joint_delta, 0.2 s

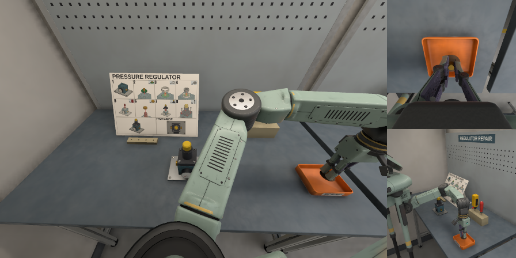R joints 37 108 88 84 72 94 77, 309 -555 69, 0 0 -100, -34 -94 0, 12. Torso joints 597. Base. Camera 235 -26 484, 70 -24 -67, -32 -95 0

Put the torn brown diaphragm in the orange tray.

R499493505504506493500497 B500500500
